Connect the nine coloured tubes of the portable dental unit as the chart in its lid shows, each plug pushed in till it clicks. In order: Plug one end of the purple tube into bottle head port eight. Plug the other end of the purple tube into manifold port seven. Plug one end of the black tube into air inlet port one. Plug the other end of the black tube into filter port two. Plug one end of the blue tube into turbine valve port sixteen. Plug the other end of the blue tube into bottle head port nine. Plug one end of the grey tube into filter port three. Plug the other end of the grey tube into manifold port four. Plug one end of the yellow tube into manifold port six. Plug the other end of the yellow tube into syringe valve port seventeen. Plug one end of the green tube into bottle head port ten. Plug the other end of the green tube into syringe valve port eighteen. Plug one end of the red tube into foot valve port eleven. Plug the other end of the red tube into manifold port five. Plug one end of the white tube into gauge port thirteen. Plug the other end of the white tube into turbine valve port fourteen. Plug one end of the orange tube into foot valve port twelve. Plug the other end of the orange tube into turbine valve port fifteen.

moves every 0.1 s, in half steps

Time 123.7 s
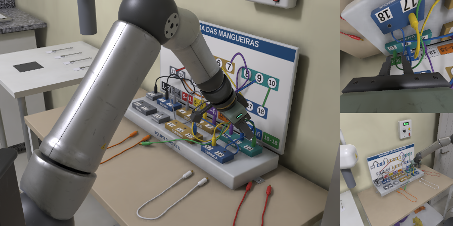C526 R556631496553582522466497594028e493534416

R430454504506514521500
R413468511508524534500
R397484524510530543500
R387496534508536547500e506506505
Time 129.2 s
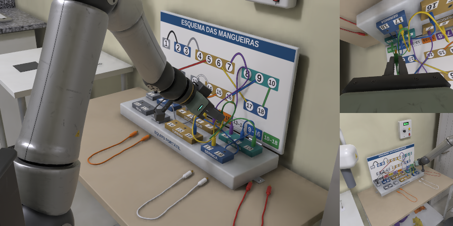C526 R539619490573561531465495593010e470521409

R531566484490492480500
R514560492
R505546496499500498500
R500526497
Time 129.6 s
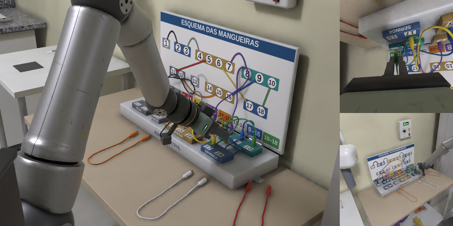C526 R542630489576557531462500593010e474526417

R500510500
hold
hold
R499512498502500493500
R499522498503500488500
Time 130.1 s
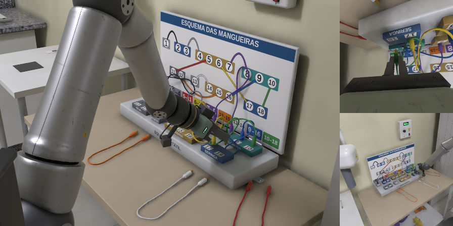C526 R542632488577556531463500593010e475528419

R500524500503500490500
R500518500
R500518500
R500516500
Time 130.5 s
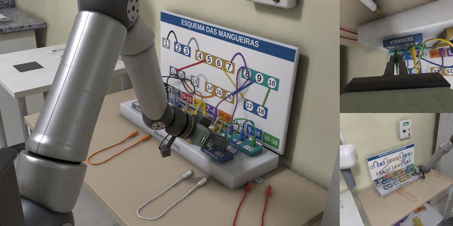C526 R542636489579552532462500593010e476531423

R500514500
R499516498
R500518500
R500518500
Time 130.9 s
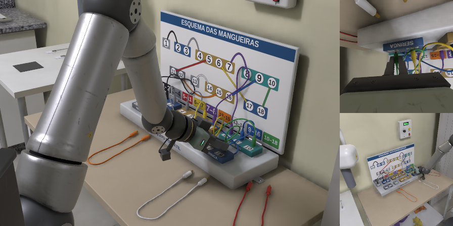C526 R542638489580551532463500593010e477532424

R500522500
R499524498
hold
hold
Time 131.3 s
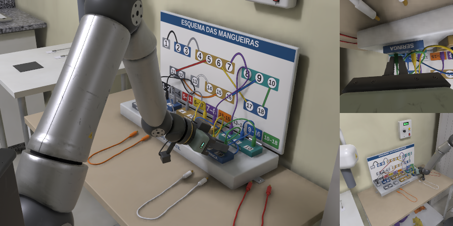C526 R542639489580550532463500593010e478533425

R499508498
R499502498
hold
hold
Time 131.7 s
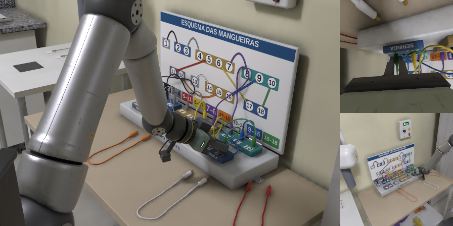C526 R542639489579552532462500593010e477532425

R500500500498500501514
hold
hold
R500500500
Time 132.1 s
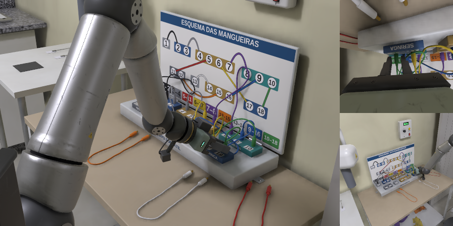C526 R542639489579552532462501593024e477532425

R499498498500500500504
R492488496
R484474492
R479460486501500504500
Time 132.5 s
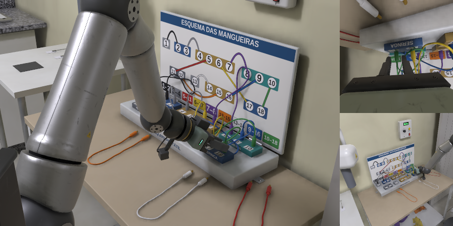C526 R540637488579552532462501593028e476530422

R478452481501504512500
R486450473515516529500
R499456466531528547500
R514468462537536555500
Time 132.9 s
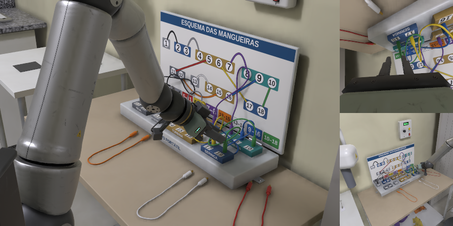C526 R537626481570565530475482595028e471521408

R523482465537542555500
R530490467535546552500
R533494467533550550500
R533500464531554550500
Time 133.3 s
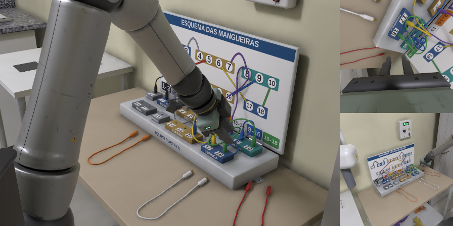C526 R543623474551581529521455587028e474518398

R536502462529560551500
R536506462528564549500
R536510462525566546500e548512473
R538510464524568542500e543512477
